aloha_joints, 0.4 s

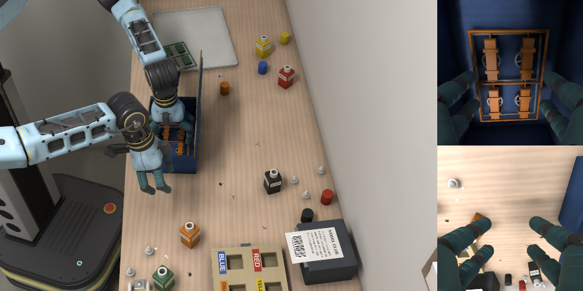R joints 56 38 -75 90 56 -73 -55, 528 -155 961, 20 6 -98, -28 96 0, 41, tips 18 -28 131, 19 29 132, -19 28 131, -19 -28 131. L joints 35 11 -58 72 32 -83 -116, 466 56 862, 5 1 -100, 96 28 5, 73, tips 19 44 131, 19 -45 131, -19 -45 131, -19 44 131. Torso joints 863. Base. Camera 869 -771 1903, -20 61 -77, 95 31 0
[0.605, 0.187, -1.017, 1.249, 0.555, -1.451, -2.027, 0.65, 0.019, 0.044, 0.131, 0.019, -0.045, 0.131, -0.019, -0.045, 0.131, -0.019, 0.044, 0.131, 0.979, 0.657, -1.315, 1.565, 0.983, -1.272, -0.952, 0.36, 0.018, -0.028, 0.131, 0.019, 0.029, 0.132, -0.019, 0.028, 0.131, -0.019, -0.028, 0.131, 0.863, 0.000, 0.000, 0.000]

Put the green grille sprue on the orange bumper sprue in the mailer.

[0.617, 0.247, -0.989, 1.461, 0.587, -1.613, -1.970, 0.65, 0.019, 0.044, 0.131, 0.019, -0.045, 0.131, -0.019, -0.045, 0.131, -0.019, 0.045, 0.131, 0.979, 0.657, -1.315, 1.565, 0.982, -1.273, -0.951, 0.37, 0.018, -0.028, 0.131, 0.019, 0.029, 0.132, -0.019, 0.028, 0.131, -0.019, -0.028, 0.131, 0.863, 0.000, 0.000, 0.000]
